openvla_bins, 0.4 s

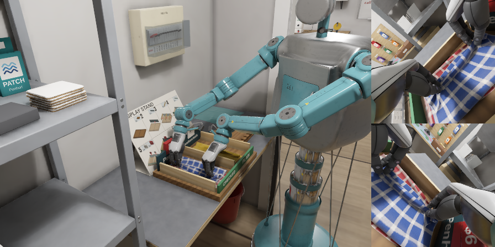R -34 178 1252, 4 91 42, -46 39 -80, 0, tips 16 39 125, 22 52 126, 4 48 126. L 103 208 1181, 4 91 42, 63 -35 69, 0, tips 15 -39 125, 22 -51 126, 3 -47 126. Base. Camera 742, -4 -91 -42

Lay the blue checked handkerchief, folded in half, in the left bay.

128 124 126 128 128 128 0 128 128 128 128 128 128 128 128 128 128 124 126 128 128 128 0 128 128 128 128 128 128 128 128 128 128 128 128
